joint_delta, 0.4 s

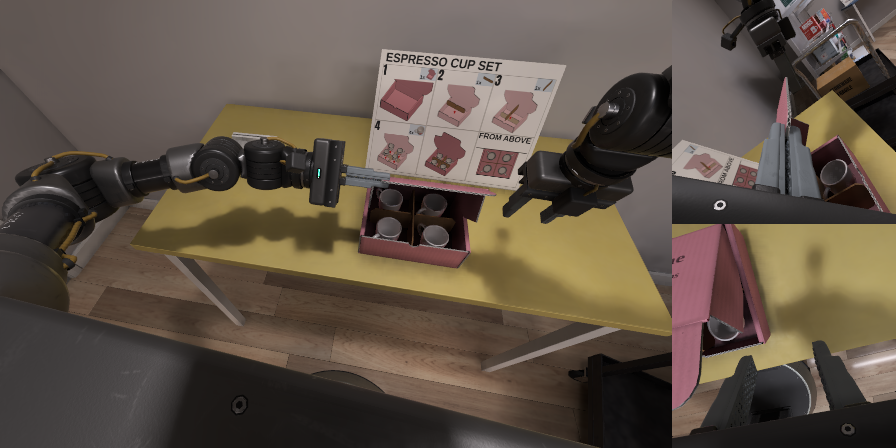R joints 125 35 -117 128 -67 8 0, 466 -233 213, 19 2 -98, 1 -100 -1, 50. L joints 59 44 -74 116 -11 16 14, 469 12 231, 4 -100 0, -61 -2 -79, 2. Torso joints 699. Base. Camera 120 15 584, 56 13 -82, 22 -98 0

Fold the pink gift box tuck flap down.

R481448518441487696487500 L413508448515544492196498 B500500500
